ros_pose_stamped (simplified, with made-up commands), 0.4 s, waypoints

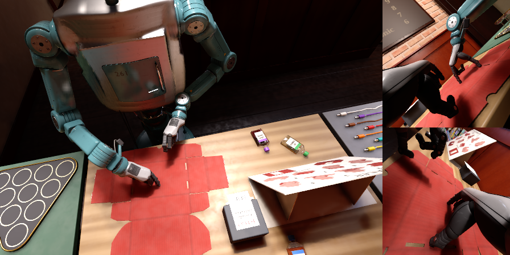R 433 -49 14, 2 0 -100, 48 88 1, 66, tips 13 -9 122, 15 100 125, 6 44 75. L 340 62 55, 60 -27 -75, -68 32 -66, 30, tips 16 -16 107, 16 -78 107, 6 -44 74. Base. Camera 769 116 808, -57 7 -82, 20 98 -6
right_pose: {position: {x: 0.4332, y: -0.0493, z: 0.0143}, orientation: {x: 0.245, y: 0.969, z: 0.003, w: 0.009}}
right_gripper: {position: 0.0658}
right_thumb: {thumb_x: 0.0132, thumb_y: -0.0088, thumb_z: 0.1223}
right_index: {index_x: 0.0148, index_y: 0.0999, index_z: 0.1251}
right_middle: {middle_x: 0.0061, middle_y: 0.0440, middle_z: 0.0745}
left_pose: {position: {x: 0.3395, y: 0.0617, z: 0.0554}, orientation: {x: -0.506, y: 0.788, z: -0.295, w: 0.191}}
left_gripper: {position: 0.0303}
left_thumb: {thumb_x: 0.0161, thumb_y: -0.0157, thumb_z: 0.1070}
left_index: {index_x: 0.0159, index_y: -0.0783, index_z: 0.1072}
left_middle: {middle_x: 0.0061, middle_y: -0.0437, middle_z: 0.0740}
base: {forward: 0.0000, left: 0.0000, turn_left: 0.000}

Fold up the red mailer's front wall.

right_pose: {position: {x: 0.4032, y: -0.0478, z: 0.0034}, orientation: {x: 0.244, y: 0.970, z: -0.004, w: 0.000}}
right_gripper: {position: 0.0508}
right_thumb: {thumb_x: 0.0192, thumb_y: -0.0075, thumb_z: 0.1225}
right_index: {index_x: 0.0181, index_y: 0.0899, index_z: 0.1279}
right_middle: {middle_x: 0.0059, middle_y: 0.0437, middle_z: 0.0753}
left_pose: {position: {x: 0.3400, y: 0.0618, z: 0.0548}, orientation: {x: -0.506, y: 0.788, z: -0.294, w: 0.190}}
left_thumb: {thumb_x: 0.0159, thumb_y: -0.0160, thumb_z: 0.1066}
left_index: {index_x: 0.0157, index_y: -0.0784, index_z: 0.1073}
left_middle: {middle_x: 0.0061, middle_y: -0.0439, middle_z: 0.0734}
base: {forward: -0.0001, left: 0.0000, turn_left: 0.000}
